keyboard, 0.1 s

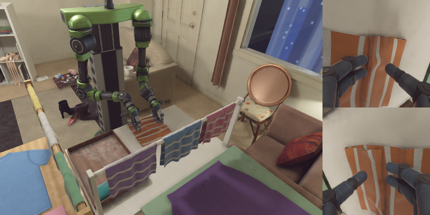R -112 944 1034, 34 82 -46, -41 58 71, 28, tips 0 -23 146, 12 23 147, -12 22 147. L 38 943 1117, 35 81 -46, 49 -58 -65, 27, tips 0 23 146, 12 -22 147, -12 -22 147. Base. Camera 1004, 3 59 80, 100 -5 0

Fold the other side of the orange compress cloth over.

R> a3 r1 w5 i2 j2 x1 L> a3 r1 w5 i2 j2 x1
